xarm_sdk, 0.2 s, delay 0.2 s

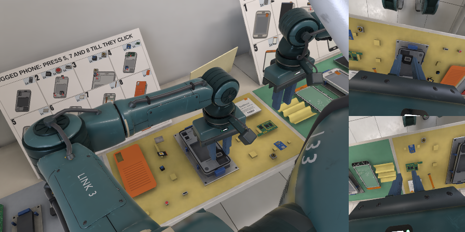R 381 -212 931, 0 0 -100, 0 100 0, 26. L 368 -6 884, 0 1 -100, 12 99 1, 27. Base. Camera 39 223 1422, 66 -26 -70, -47 -87 -13
right.set_servo_cartesian([381.0, -212.2, 931.1, 179.9, -0.2, -180.0])
right.set_gripper_position(202)
left.set_servo_cartesian([368.4, -5.8, 884.0, 179.7, -0.3, 172.9])
left.set_gripper_position(206)
base.move(0.0, 0.0, 0.0)

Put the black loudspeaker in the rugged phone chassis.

right.set_servo_cartesian([381.0, -212.0, 930.9, 179.9, -0.1, -180.0])
left.set_servo_cartesian([365.8, -10.4, 874.8, 180.1, 0.1, 176.1])
left.set_gripper_position(196)
base.move(-0.1, -0.1, 0.0)
